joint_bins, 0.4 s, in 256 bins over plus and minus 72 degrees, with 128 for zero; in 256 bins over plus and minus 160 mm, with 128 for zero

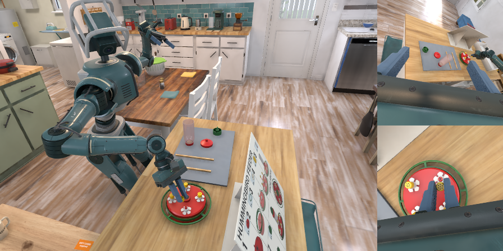R joints 88 89 -97 104 -119 65 62, 447 -547 95, 40 -32 -86, -62 -78 0, 15. L joints 26 76 44 137 -64 80 43, 293 244 439, 71 -59 -38, -49 -80 34, 110. Torso joints 408. Base. Camera 542 -1076 718, -9 84 -53, 100 8 -4

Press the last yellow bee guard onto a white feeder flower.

127 126 128 125 129 126 127 0 128 128 128 128 128 128 128 255 128 128 128 128
